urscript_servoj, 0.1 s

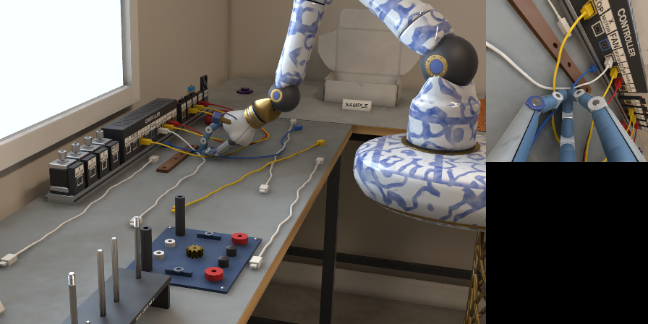R joints 26 49 16 123 3 -42 45, 607 -106 17, 77 -12 -62, 18 -90 39, 1, tips 0 -7 148, 7 4 148, -8 6 148. Torso joints 584. Base. Camera 70 1492 527, 26 -92 -31, -96 -27 2
servoj([0.4578, 0.8486, 0.2706, 2.1516, 0.0439, -0.7319, 0.7776])
rq_move(254)
set_thumb([0.000, -0.007, 0.148])
set_index([0.007, 0.004, 0.148])
set_middle([-0.008, 0.006, 0.148])
set_torso([0.584])
set_base([0.000, 0.000, 0.0000])

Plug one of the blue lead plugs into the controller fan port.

servoj([0.4542, 0.8519, 0.2687, 2.1489, 0.0489, -0.7323, 0.7756])
rq_move(255)
set_thumb([0.000, -0.001, 0.147])
set_index([0.000, 0.001, 0.147])
set_middle([-0.002, 0.001, 0.147])
set_base([0.000, 0.000, -0.0001])
